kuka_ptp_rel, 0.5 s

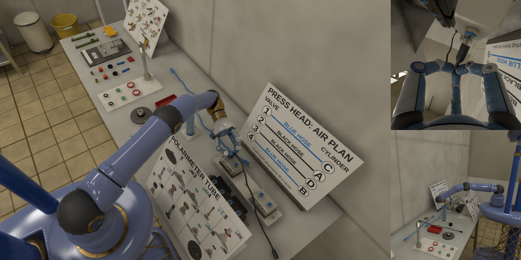R joints -24 81 4 44 -59 107 54, 587 31 142, -15 -94 -30, 97 -19 14, 4, tips 0 -12 133, 5 6 132, -9 5 132. Torso joints 592. Base. Camera 201 -321 982, 30 51 -81, 86 -50 0

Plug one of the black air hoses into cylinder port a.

PTP_REL {A1 -1.26, A2 2.30, A3 -0.09, A4 -4.64, A5 0.18, A6 1.93, A7 -1.55}
GRIP(0.0)
SET_middle({middle_x -0.4, middle_y 1.0, middle_z 1.0})
